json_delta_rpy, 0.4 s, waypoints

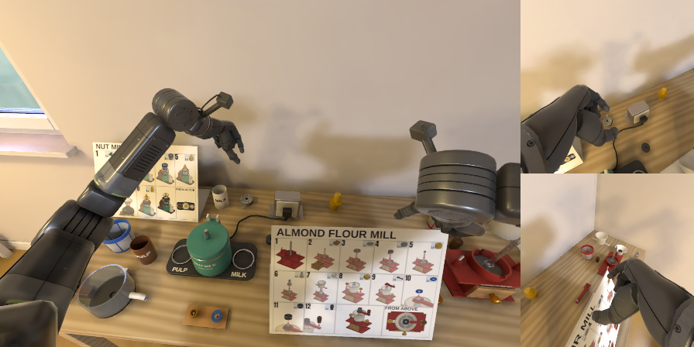R 439 -237 348, 41 12 -90, 27 -96 0, 49, tips 15 3 124, 15 91 126, 6 44 74, -9 40 66, -22 39 60. L 564 198 349, 5 -42 -91, -100 -8 -1, 22, tips 15 -21 124, 15 -72 126, 7 -43 74, -10 -40 66, -22 -40 59. Base. Camera 81 13 692, 75 19 -63, 24 -97 -1

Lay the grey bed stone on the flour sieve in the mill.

{"right": {"position": {"x": -0.2, "y": 1.4, "z": 0.3}, "thumb": {"thumb_x": -0.1, "thumb_y": 0.0, "thumb_z": 0.0}, "index": {"index_x": 0.0, "index_y": 0.2, "index_z": 0.0}, "middle": {"middle_x": 0.0, "middle_y": 0.0, "middle_z": -0.3}, "ring": {"ring_x": 0.0, "ring_y": 0.0, "ring_z": -0.3}, "little": {"little_x": 0.4, "little_y": 1.0, "little_z": -1.3}}, "left": {"position": {"x": -0.3, "y": 1.7, "z": -0.2}, "rotation": {"roll": -0.3, "pitch": 0.3, "yaw": 0.0}, "thumb": {"thumb_x": 0.1, "thumb_y": 0.2, "thumb_z": 0.0}, "index": {"index_x": 0.0, "index_y": 0.1, "index_z": 0.0}, "middle": {"middle_x": 0.0, "middle_y": -0.1, "middle_z": 0.2}, "ring": {"ring_x": -0.1, "ring_y": 0.0, "ring_z": -0.8}, "little": {"little_x": 0.1, "little_y": -0.1, "little_z": -0.4}}, "base": {"forward": 5.5, "left": 87.5, "turn_left": 2.2}}
